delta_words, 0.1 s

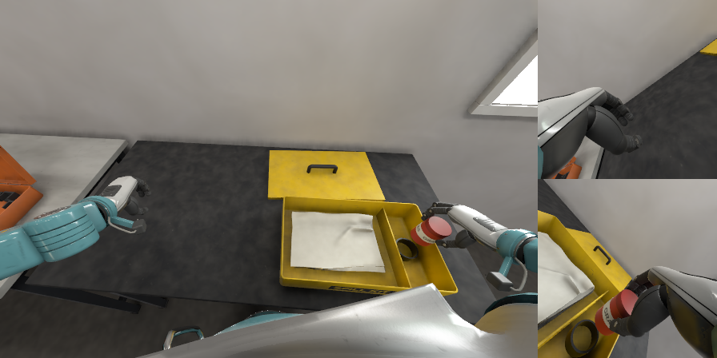R 431 472 221, -4 97 25, -15 -25 96, 48, tips 15 15 125, 21 77 125, 4 78 125. L -336 442 287, -6 96 29, 19 29 -94, 31, tips 15 -24 124, 21 -70 125, 4 -70 125. Base. Head -11 50. Camera 635, 0 77 64, 100 0 0

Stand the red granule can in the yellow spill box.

R left 1 down 32 near 4 ccw 1 close 14t503536490i499477494m501487497 L right 0 open 1t500500500i500501499m500500500 B500500500
